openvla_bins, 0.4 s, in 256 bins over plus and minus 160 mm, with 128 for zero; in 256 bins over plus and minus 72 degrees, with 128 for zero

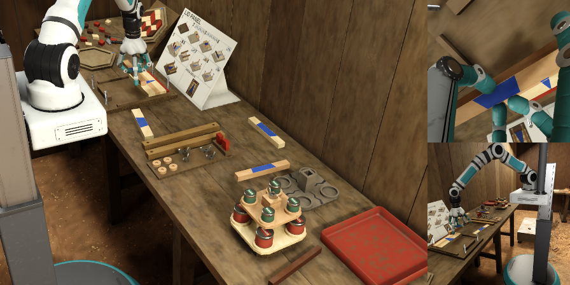R -313 -280 2001, -5 83 56, 87 -24 42, 22, tips 0 -19 133, 89 -29 145, 10 16 133, -10 16 133, -95 -31 142. Base. Camera 1827, 5 -83 -56

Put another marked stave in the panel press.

90 108 137 128 125 126 11 128 128 128 128 128 128 128 127 128 127 127 128 131 129 130 128 128 128
